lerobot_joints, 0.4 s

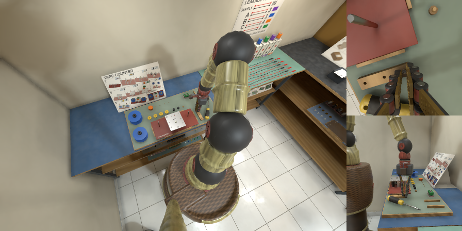R joints 35 16 41 99 0 24 77, 427 -275 850, 0 0 -100, 93 -37 0, 8. Torso joints 254. Camera 34 157 1728, 43 -23 -87, -47 -88 0
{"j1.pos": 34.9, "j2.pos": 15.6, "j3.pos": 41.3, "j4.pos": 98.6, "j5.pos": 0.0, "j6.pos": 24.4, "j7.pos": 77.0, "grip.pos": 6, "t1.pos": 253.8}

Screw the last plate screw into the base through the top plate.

{"j1.pos": 34.8, "j2.pos": 14.5, "j3.pos": 40.9, "j4.pos": 99.1, "j5.pos": 0.0, "j6.pos": 25.3, "j7.pos": 77.0, "grip.pos": 4, "t1.pos": 253.8}
